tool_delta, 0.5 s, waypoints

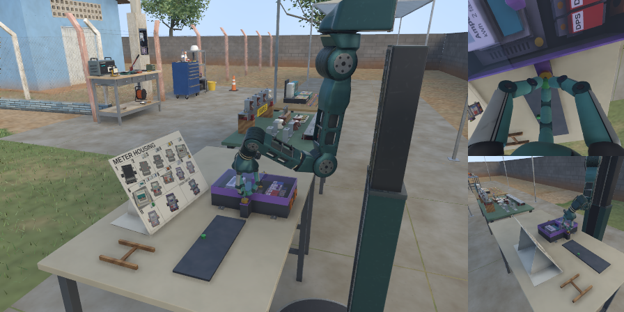R 41 541 1092, 1 100 0, 42 0 -91, 10, tips 0 -15 151, 12 7 152, -10 6 151. Base. Camera 646, 0 34 94, 100 0 0

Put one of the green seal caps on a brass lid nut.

R499502505500500500490t500517491i480484485m517490489 B500500500
